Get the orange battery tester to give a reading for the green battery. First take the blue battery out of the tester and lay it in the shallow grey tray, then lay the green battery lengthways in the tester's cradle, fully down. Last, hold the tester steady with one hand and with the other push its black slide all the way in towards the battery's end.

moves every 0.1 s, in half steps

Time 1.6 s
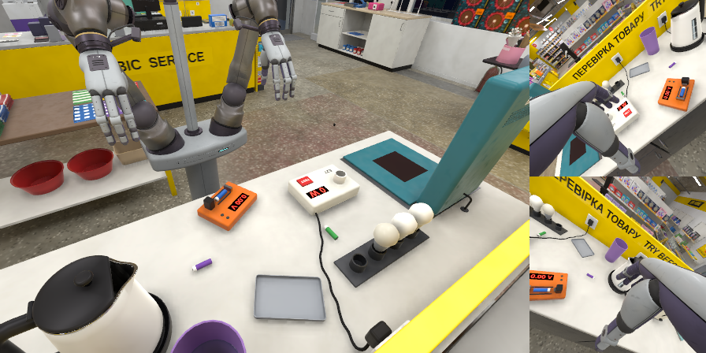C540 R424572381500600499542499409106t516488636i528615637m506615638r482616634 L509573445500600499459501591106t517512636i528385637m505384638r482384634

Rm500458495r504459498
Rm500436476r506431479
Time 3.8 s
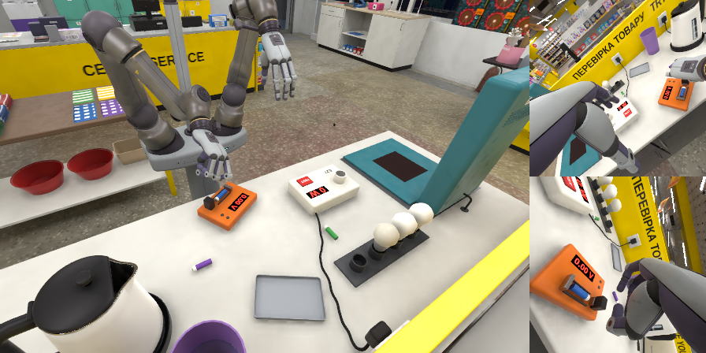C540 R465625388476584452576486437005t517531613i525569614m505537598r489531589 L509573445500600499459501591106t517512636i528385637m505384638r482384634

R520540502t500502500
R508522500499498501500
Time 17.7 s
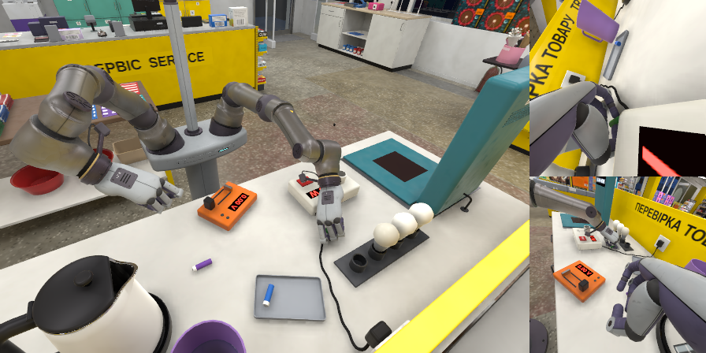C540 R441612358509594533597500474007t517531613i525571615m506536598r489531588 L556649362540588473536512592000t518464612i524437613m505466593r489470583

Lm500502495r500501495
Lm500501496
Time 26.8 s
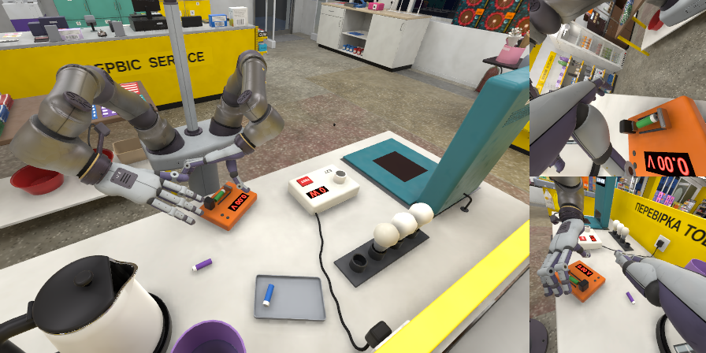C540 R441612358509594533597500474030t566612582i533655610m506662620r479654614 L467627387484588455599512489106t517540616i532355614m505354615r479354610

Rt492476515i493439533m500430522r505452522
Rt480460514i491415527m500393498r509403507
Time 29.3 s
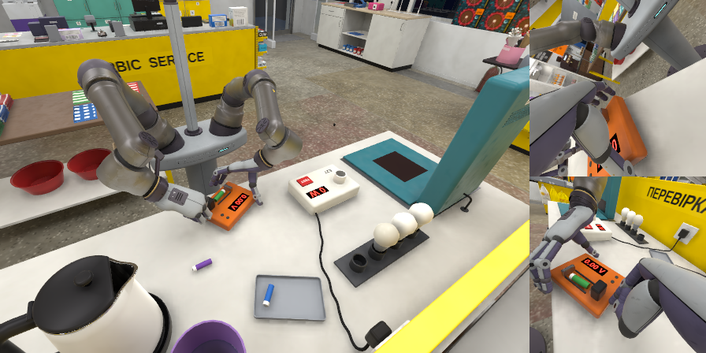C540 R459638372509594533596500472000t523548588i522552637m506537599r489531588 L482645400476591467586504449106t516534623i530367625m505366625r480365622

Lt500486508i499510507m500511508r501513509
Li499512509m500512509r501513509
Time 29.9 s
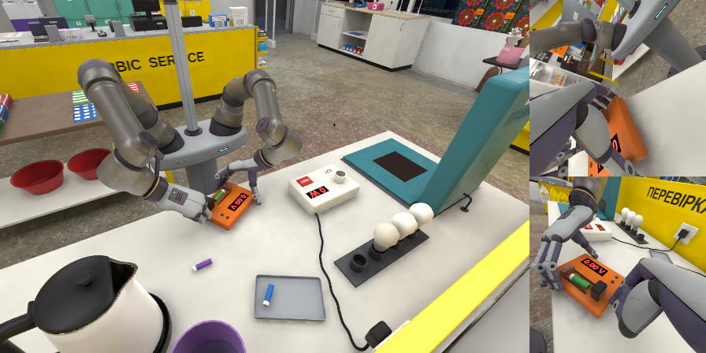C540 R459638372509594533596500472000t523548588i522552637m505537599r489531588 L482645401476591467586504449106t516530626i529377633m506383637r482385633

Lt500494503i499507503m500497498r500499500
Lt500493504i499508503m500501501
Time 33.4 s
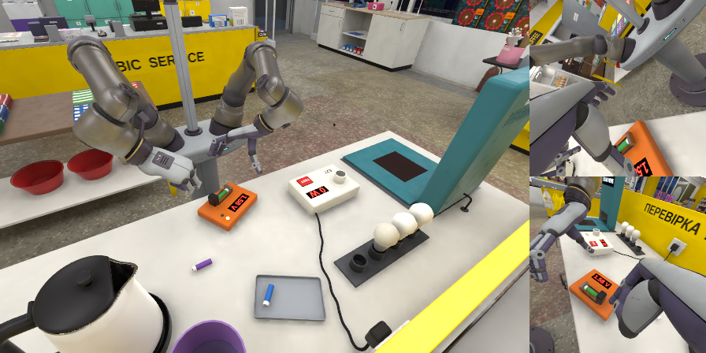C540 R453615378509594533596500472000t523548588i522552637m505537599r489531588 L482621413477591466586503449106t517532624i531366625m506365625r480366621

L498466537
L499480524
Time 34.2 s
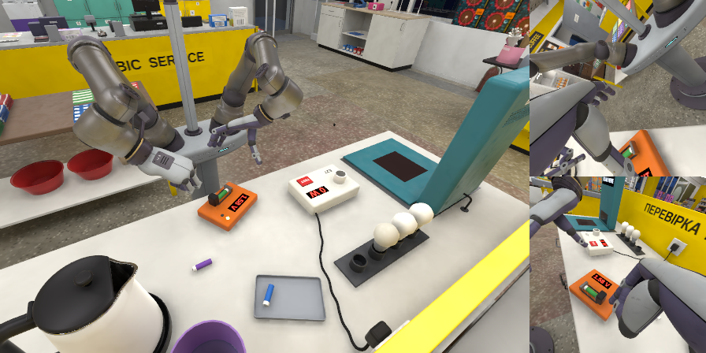C540 R453615378509594533596500472000t523548588i522552637m505537599r489531588 L481617417476591466586503449106t517532624i531366625m505365625r480366621

hold
hold
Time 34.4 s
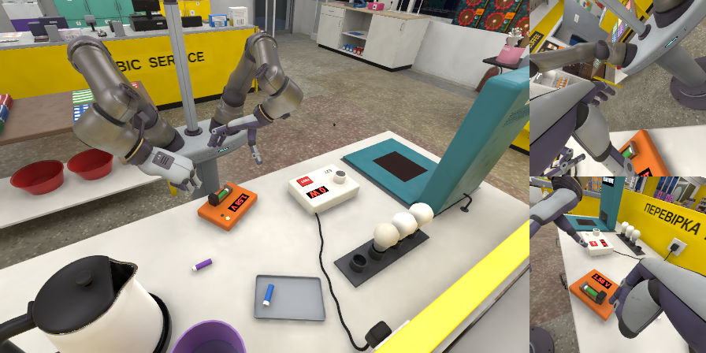C540 R453615378509594533596500472000t523548588i522552637m506537599r489531588 L481617417476591466586503449106t517532624i531366625m505365625r480366621

done
